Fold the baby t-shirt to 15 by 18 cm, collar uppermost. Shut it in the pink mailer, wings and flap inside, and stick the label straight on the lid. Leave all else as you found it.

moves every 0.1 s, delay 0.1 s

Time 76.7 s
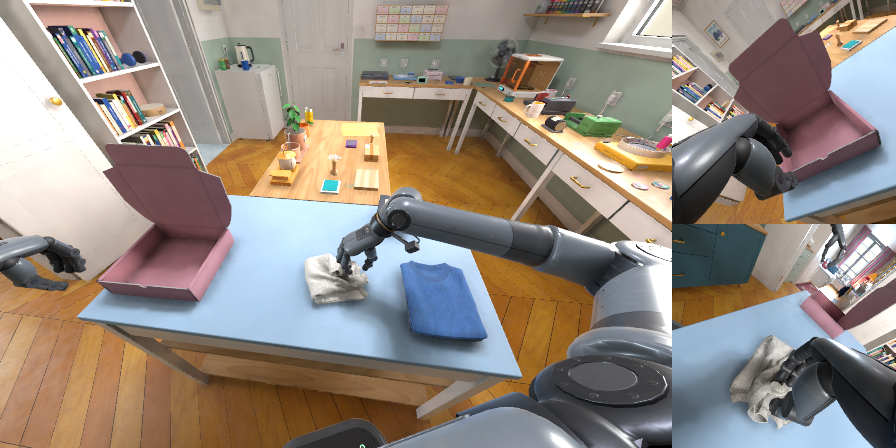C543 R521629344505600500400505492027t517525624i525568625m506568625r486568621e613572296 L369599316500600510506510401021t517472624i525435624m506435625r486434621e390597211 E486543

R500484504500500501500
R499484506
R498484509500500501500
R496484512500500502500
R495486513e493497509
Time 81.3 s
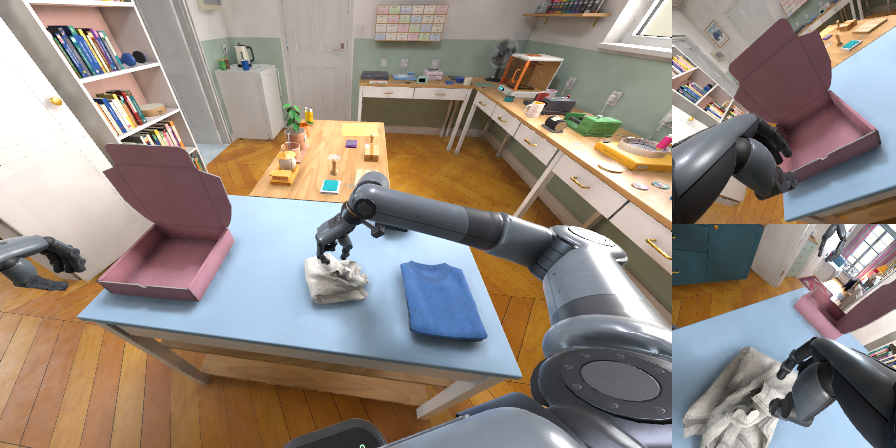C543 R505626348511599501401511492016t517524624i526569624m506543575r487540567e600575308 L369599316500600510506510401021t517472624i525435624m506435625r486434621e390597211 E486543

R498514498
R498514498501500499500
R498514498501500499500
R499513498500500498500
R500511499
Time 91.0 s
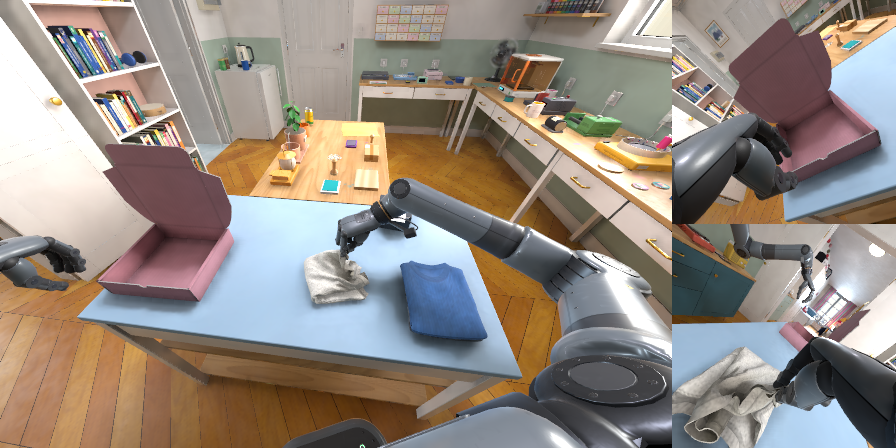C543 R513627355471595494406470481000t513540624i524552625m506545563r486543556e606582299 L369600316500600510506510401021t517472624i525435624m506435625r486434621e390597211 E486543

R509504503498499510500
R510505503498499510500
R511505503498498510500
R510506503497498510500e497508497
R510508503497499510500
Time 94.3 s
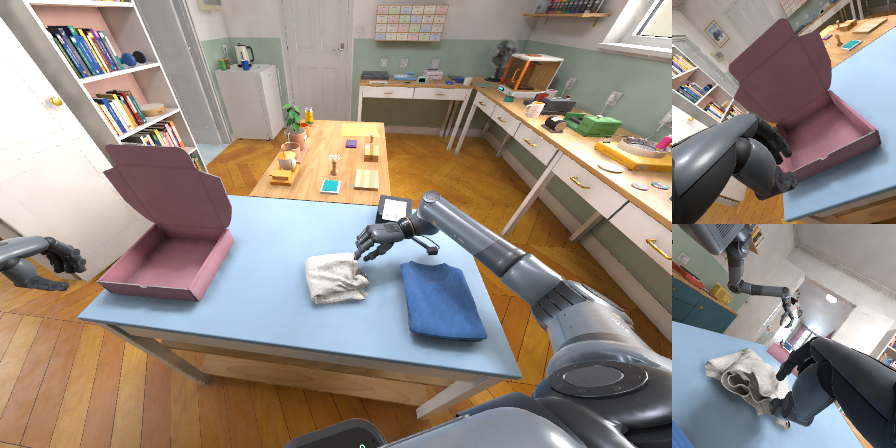C543 R526635357441579486423439482014t517525624i525567625m506544575r487541566e605593293 L369600316500600510506510401021t517472624i525435624m506435625r486434621e390597211 E486543

R506496497501501496500
R505495496500502496500
R505494495500503497500
R505494493501504497500
R505494492501504497500
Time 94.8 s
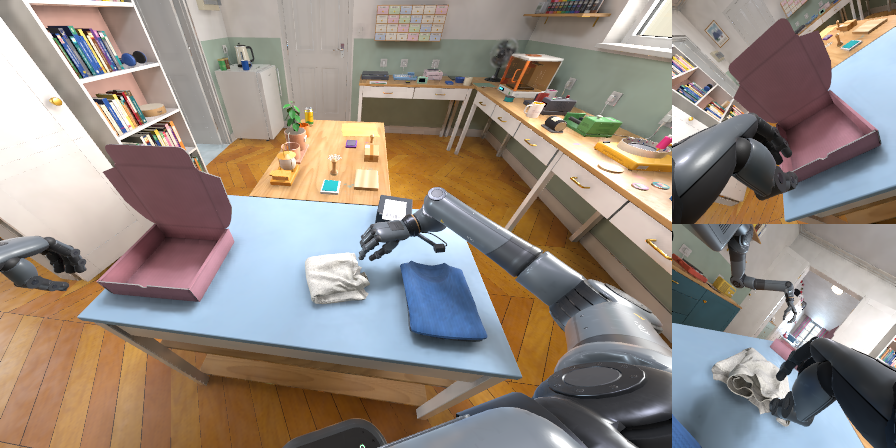C543 R529633355446584489418445484014t517525624i525567625m506544575r487541566e609590290 L369600316500600510506510401021t517472624i525435624m506435625r486434621e390597211 E486543

R504494491500504498500
R503494491500504498500e513487490
R503494491500504498500
R503494491500504498500
R503495491500503498500
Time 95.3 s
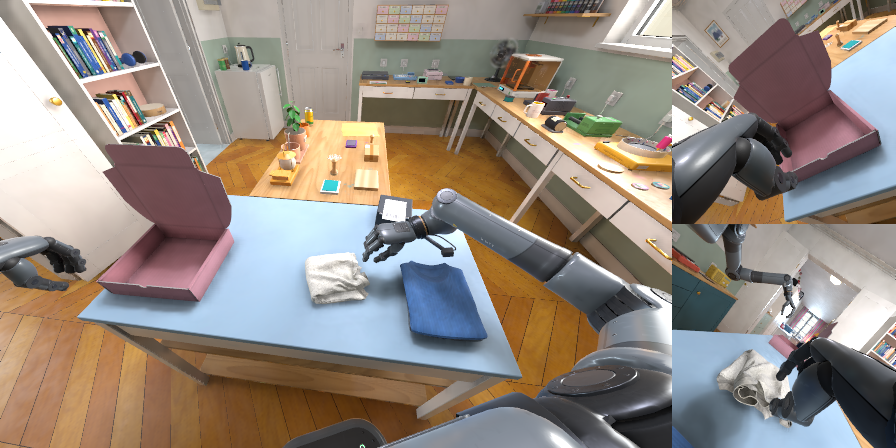C543 R532629351450586494414450489014t517525624i525567625m506544575r487541566e616583284 L369600316500600510506510401021t517472624i525435624m506435625r486434621e390597211 E486543

R503496492501502498500
R502497493500502499500
R501498496
hold
hold
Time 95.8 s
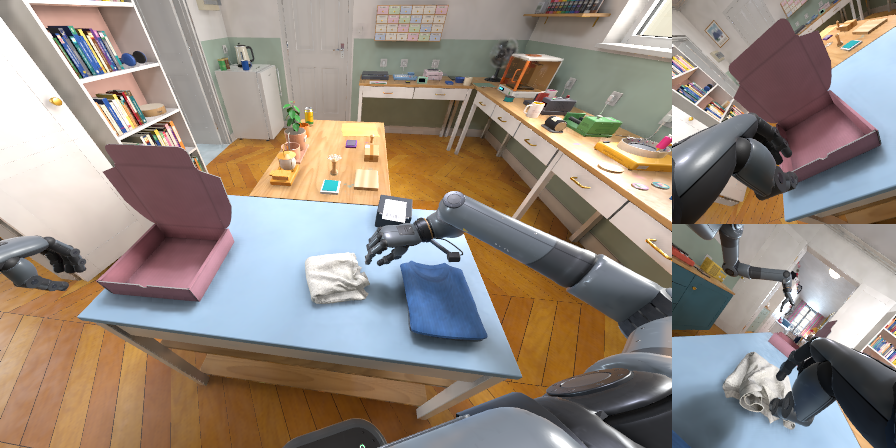C543 R533627347452588496413452493014t517525624i525567625m506544575r487541566e620579280 L369600316500600510506510401021t517472624i525435624m506435625r486434621e390597211 E486543

R498502497
R497504493
R496506491500500501500
R494507491500500502500
R493509492500500502500
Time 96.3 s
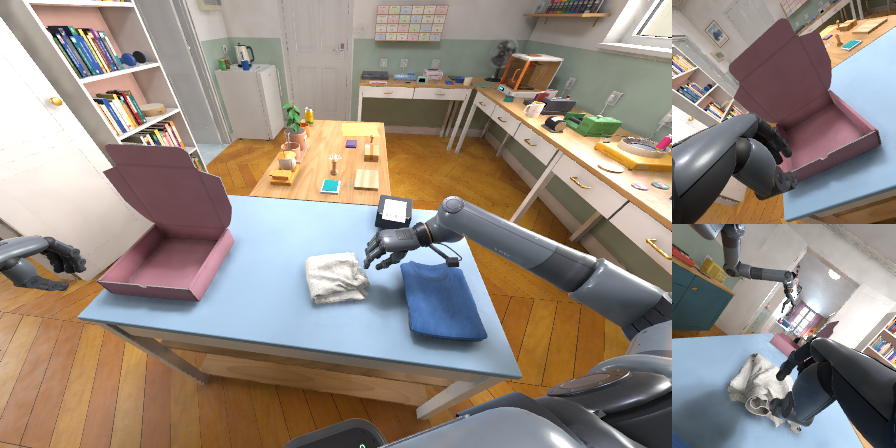C543 R531629344451587496413451493014t517525624i525567625m506544575r487541566e621580279 L369600316500600510506510401021t517472624i525435624m506435625r486434621e390597211 E486543

R493510492500500502500
R492510493500500502500
R491510495500500502500
R491510497
R492510498
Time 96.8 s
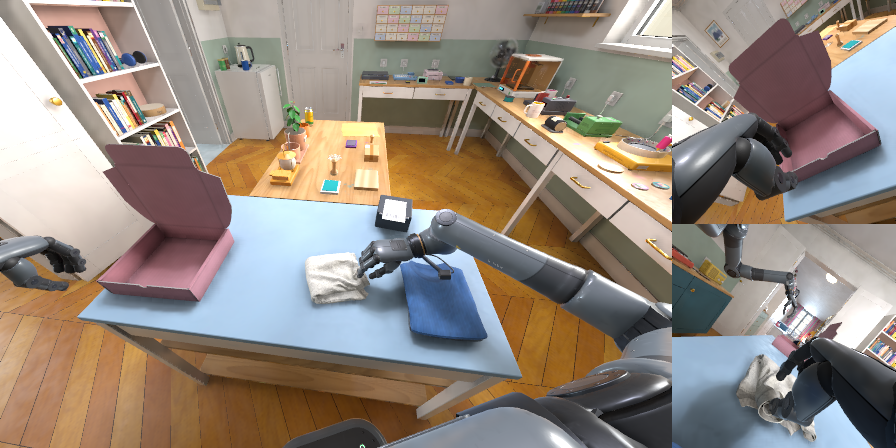C543 R527634341448585496415448493014t517525624i525567625m506544575r487541566e620584278 L369600316500600510506510401021t517472624i525435624m506435625r486434621e390597211 E486543

R493509499
R494507500
hold
hold
hold
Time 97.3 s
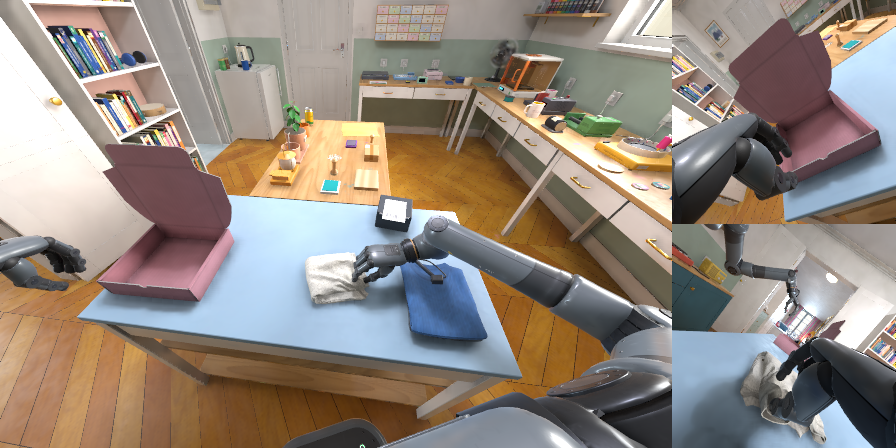C543 R524638340448585496415448493014t517525624i525567625m506544575r487541566e618587278 L369600316500600510506510401021t517472624i525435624m506435625r486434621e390597211 E486543

hold
R500502500t500503500i500497500
R500503500t500505500i499495500
Ri499494500
Rt500505500i499494500
Rt500504500i499494500
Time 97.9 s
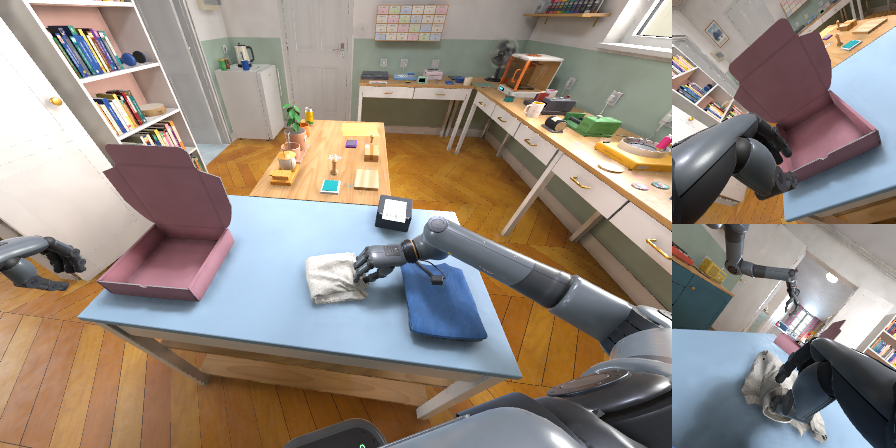C543 R524639340448585496415448493007t517529624i525562625m506544575r487541566e618588278 L369600316500600510506510401021t517472624i525435624m506435625r486434621e390597211 E486543

Rt500504500i499494500
Rt500504500i499494500
Rt500505500i499493500
Rt500505500i499493499
Rt500505500i499493498
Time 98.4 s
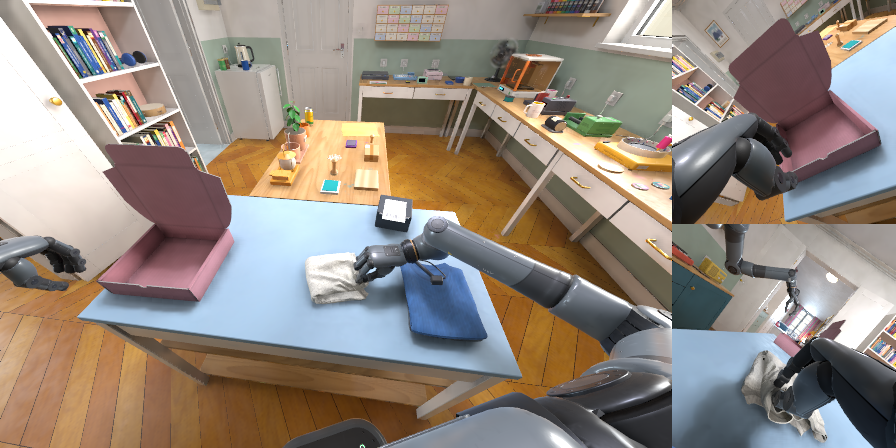C543 R524639340448585496415448493000t517535624i524554626m506544575r487541566e618588278 L369600316500600510506510401021t517472624i525435624m506435625r486434621e390597211 E486543

Rt500506500
Rt500507499
Rt501506498
Rt502511496i499490496m500500498r500500499
Rt502515495i499485494m500500497r500500497
R500498499t503516494i499484493
R500495498m500500497r500500497e503493501
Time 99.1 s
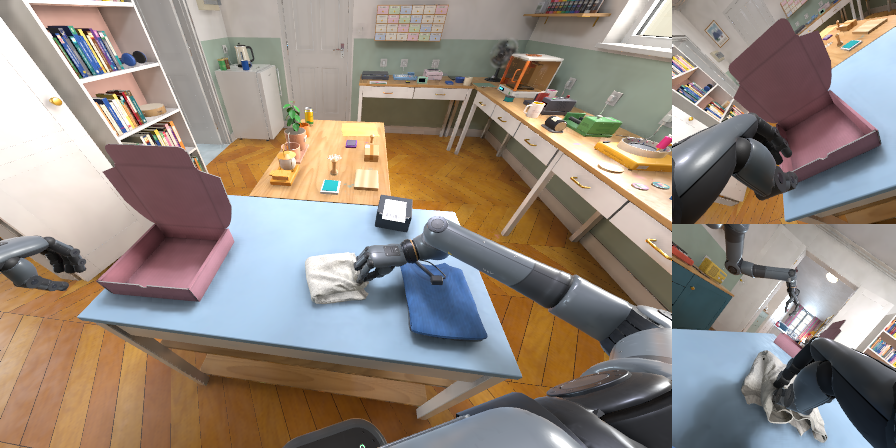C543 R524639340448585496415448493000t516537624i524551625m506544573r487541565e618588278 L369600316500600510506510401021t517472624i525435624m506435625r486434621e390597211 E486543

R500492497t503516495m500500497r500500497
R499491497m500500497
R499492496m500500497r500500497
R500493495m500500497
R500494494m500500497r500501497
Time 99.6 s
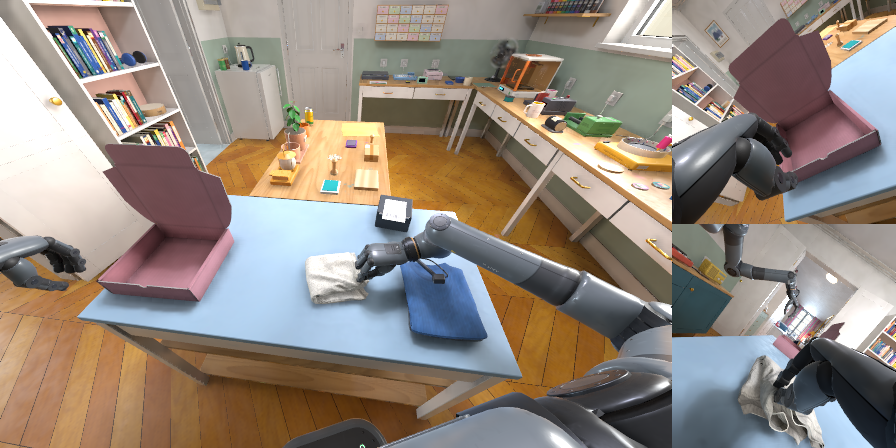C543 R524635339448585496415448493000t515538624i524551625m506544569r487541561e619584278 L369600316500600510506510401021t517472624i525435624m506435625r486434621e390597211 E486543

R499496493m500500497
R499498492m500500497r500501498
R499500490r500501498
R499500489m500501498
R500500489r500501499
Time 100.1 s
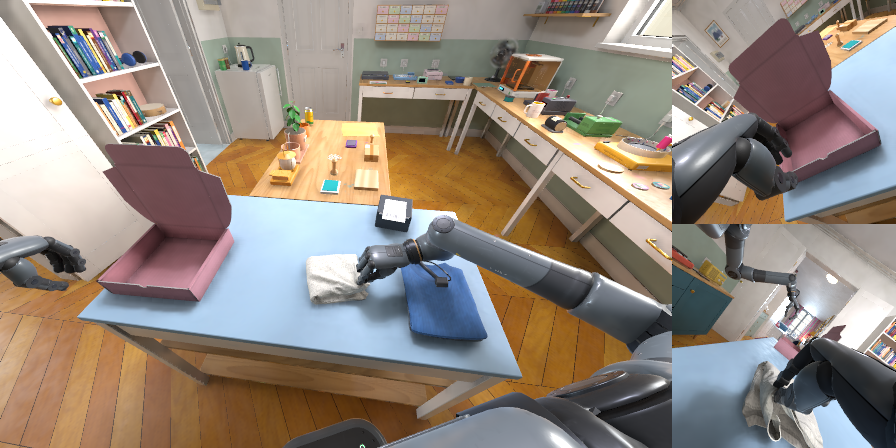C543 R523633335448585496415448493000t516538624i524551625m506544564r487542557e621582276 L369600316500600510506510401021t517472624i525435624m506435625r486434621e390597211 E486543

R500500491
R500502493
R500503495
R501505496
R501507497
